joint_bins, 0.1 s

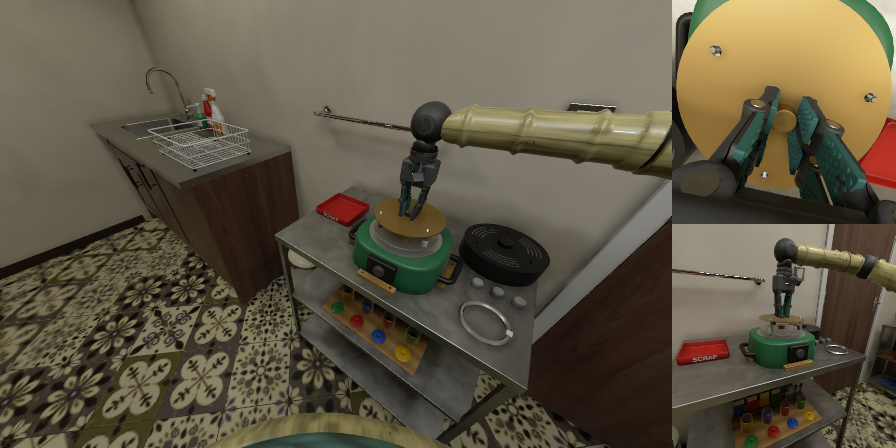R joints 120 40 73 105 113 87 -89, 699 -124 179, 0 0 -100, 50 87 0, 20. Torso joints 467. Camera 137 11 530, 79 11 -60, 14 -99 0

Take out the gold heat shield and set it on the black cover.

128 128 128 128 129 129 128 1 128
